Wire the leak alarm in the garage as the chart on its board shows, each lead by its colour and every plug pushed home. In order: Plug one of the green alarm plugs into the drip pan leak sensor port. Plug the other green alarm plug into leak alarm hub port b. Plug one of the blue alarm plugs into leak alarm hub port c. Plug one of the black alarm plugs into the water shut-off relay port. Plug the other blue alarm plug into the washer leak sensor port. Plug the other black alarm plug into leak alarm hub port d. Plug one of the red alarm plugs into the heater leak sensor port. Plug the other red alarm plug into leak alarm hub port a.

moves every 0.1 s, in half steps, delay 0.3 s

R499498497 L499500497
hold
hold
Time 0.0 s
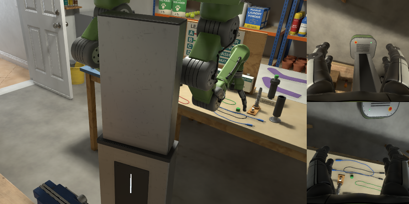C528 R603648534500600500406500535126t518426647i518574647m482574647r482426647e559611476 L515648570500600500594500465126t518574647i518426647m482426647r482574647e468603512

R498500499 L498498499
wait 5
R498498499 L497498501
R496496505503500499500t500506500i500494500m500494500r500506500 L486498514500494500500
R493492512505500498500t500512500i500489500m500489500r500511500 L471500530500488500500
R488490519505500498500t500511500i500489500m500489500r500511500e500500500 L456500547501484498500
R484488524507500498500t500509499i500490499m500490499r500510499e500498500 L445500560501478498500
R482486530510500497500t500506500i500489500m500489500r500511500e499498502 L434498571502474501500
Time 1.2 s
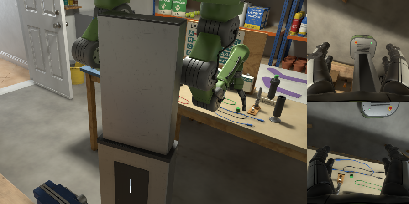C528 R602647535500600501406500535124t518430647i518570647m482570647r482430647e559611476 L513648573500600500595500468126t518574647i518426647m482426647r482574647e468602513

R482484531510500495500t500505500i500489500m500489500r500511500 L427498579501472503500
R481482533510500495500t500505500i500488500m500488500r500512500 L424498582501472503500
R481482533510500497500t500507500i500489497m500489497r500511497e504500506 L425500583502470501500
R481484533510500497500t500508500i500489493m500489493r500511493e503496503 L425500583502470501500
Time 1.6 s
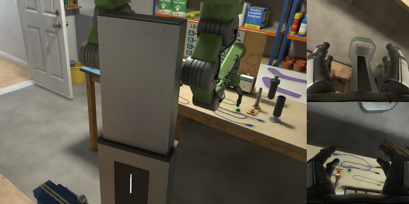C528 R599645541503600507406500535097t518442647i518555647m482555647r482445647e559611477 L501648587501600500599499484126t518574647i518426647m482426647r482574647e469602517

R481484533512500496500t500508500i500487486m500487486r500513486e500498504 L424498580502470501500
R482484531512500496500t500509497i500488487m500488487r500512487 L423496578502470501500
R482482531510500497500t500509493i500489491m500489491r500511491 L420496574503470503500
R482482531510500497500t500509490i500490497m500490497r500510497 L411498558503468503500
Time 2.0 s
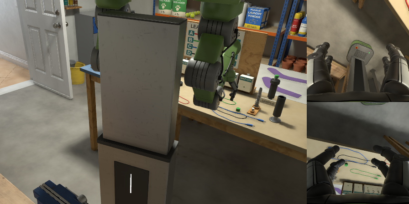C528 R596641549506599514406501535073t518451647i518540642m482540642r482460642e560611478 L485648605501600499600499506126t518574647i518426647m482426647r482574647e470601530

R481484533512500496500t500511487i500490499m500490499r500510499 L401498535502464501500
R482484531512500496500t500511491i500495500m500495500r500505500 L397498501502464501500
R482482531510500497500t500508495i500495500m500495500r500505500 L397498473502466501500
R482482530510500497500t500506499i500496500m500496500r500504500 L400498453501468503500
